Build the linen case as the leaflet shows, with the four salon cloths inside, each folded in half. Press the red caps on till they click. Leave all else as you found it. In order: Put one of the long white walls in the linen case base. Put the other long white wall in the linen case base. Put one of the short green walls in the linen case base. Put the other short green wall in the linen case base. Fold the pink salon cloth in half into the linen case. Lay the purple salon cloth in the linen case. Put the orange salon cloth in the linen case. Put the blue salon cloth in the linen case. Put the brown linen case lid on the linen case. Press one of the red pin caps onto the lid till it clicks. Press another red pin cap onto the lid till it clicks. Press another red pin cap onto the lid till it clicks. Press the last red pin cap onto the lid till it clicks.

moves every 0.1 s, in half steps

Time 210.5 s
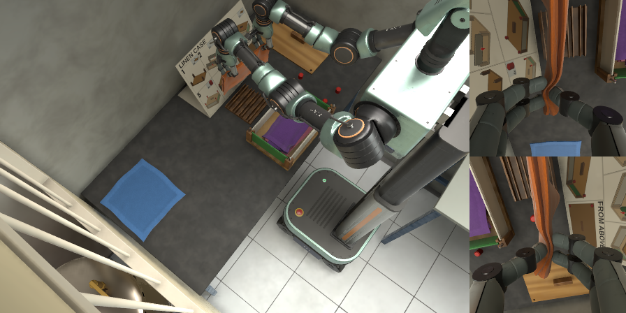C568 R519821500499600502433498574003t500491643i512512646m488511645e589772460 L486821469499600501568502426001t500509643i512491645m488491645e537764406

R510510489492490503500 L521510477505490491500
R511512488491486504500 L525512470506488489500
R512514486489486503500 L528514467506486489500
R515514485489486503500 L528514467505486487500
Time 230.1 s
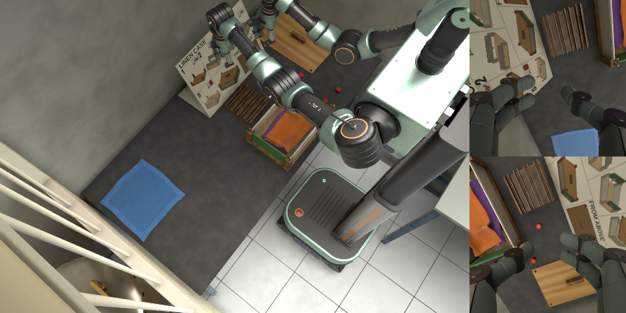C568 R519808498490599496446498584028t500476645i512522646m488522647e590773459 L482808474499600501554501416029t500524645i512478647m488478647e532753410

B502527505
B504542508
B504552511
B505560513
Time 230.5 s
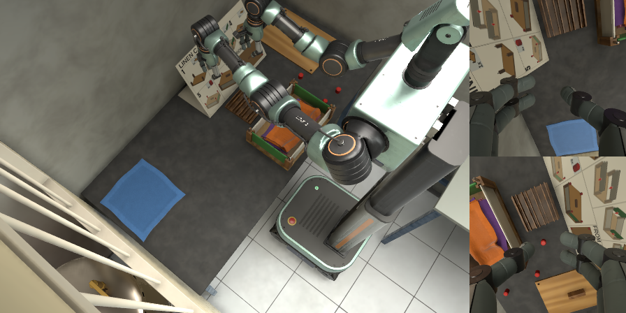C568 R504808483490599495444498583028t500476645i512522646m488522647e577773447 L468808458499600501556502417029t500524645i512478647m488478647e521753397

B505563513
B505564513
B505561512
B504553511
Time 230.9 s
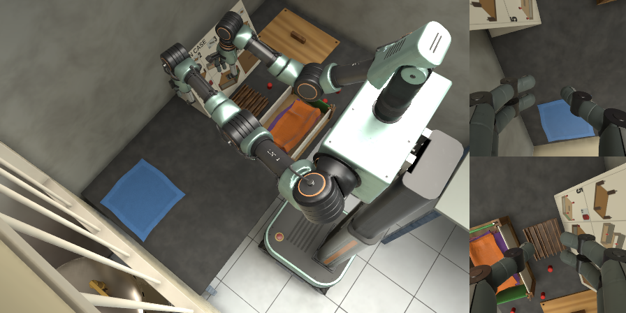C568 R482808459491599495441498581028t500476645i512522646m488522647e558773427 L447808433499600502559502419029t500524645i512478647m488478647e503753374

B503542509
B502529507
B502514503
B503508506
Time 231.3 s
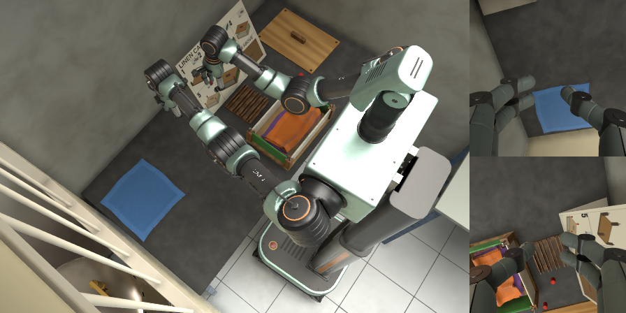C568 R473808448491599496440498580028t500476645i512522646m488522647e548773416 L438808421500600502560502420029t500524645i512478647m488478647e494753362

B507515516
B513529530
B518543543
B521553551
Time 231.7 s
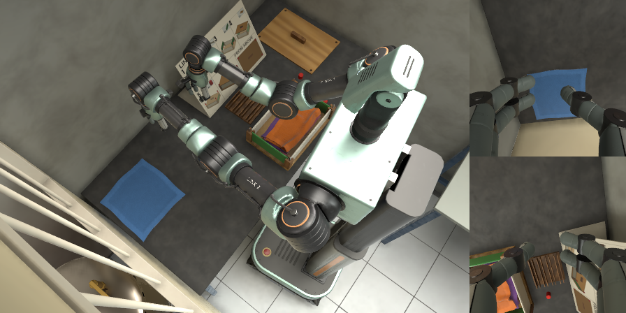C568 R455808433490599493433498574028t500476645i512522646m488522647e533773407 L422808403498600501567501426029t500524645i512478647m488478647e483752349

B523557555
B523556555
L514492503500500500500 B519547547
B515537537
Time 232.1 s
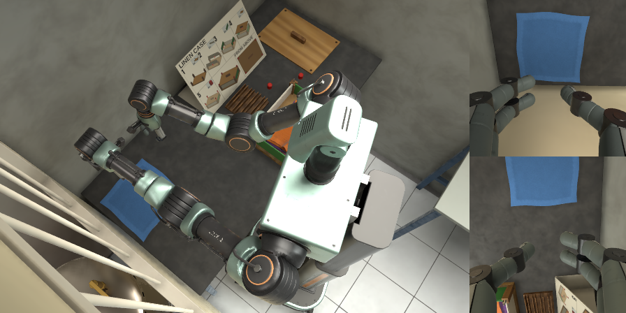C568 R421809395493600494423498563028t500476645i512522646m488522647e504773384 L393809361500600502577501437029t500524645i512478647m488478647e464753320

B509522523
hold
hold
hold
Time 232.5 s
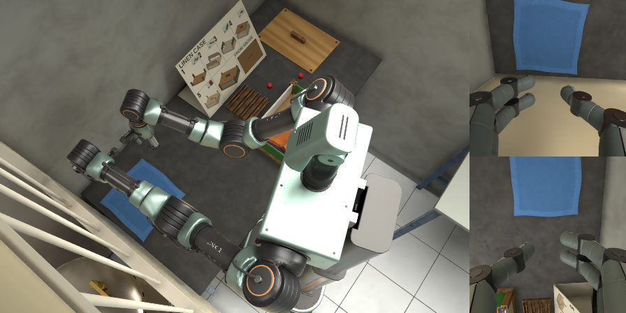C568 R418808390492599493421498561028t500476645i512522646m488522647e498773378 L391808355499600502579501439029t500524645i512478647m488478647e460753312

hold
hold
hold
hold
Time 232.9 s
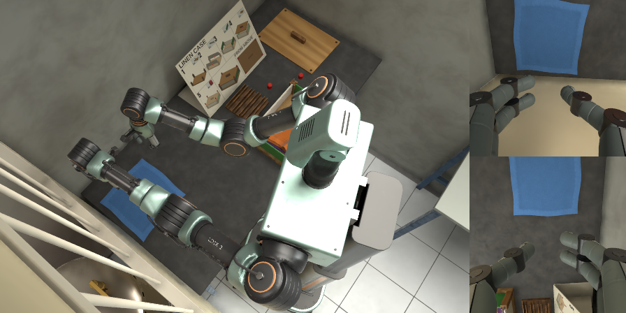C568 R418808390492599493421498561028t500476645i512522646m488522647e498773378 L391808355499600501579501439029t500524645i512478647m488478647e460752312

hold
hold
hold
hold
